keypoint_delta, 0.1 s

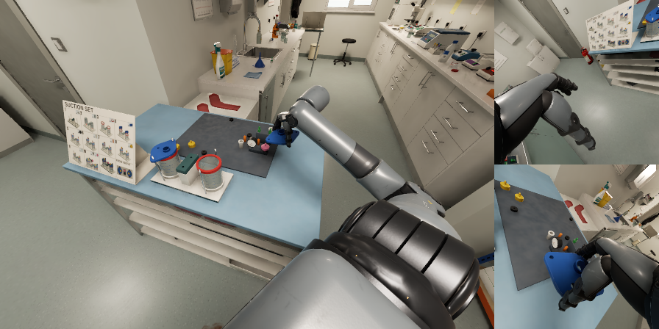R 144 429 598, -1 100 1, -31 -2 95, 95, tips 17 -8 123, 29 104 124, 6 103 124, -14 43 56. L -577 224 -125, 0 100 0, 62 0 -79, 96, tips 17 13 122, 29 -106 123, 6 -107 125, -18 -107 121. Base. Head -38 45. Camera 624, 0 70 71, 100 0 0

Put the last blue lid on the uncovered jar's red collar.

R496501504497500512506501484t501529503i499485504m500483500r500500500 L496502503502499500502500500 B500500501 E500500
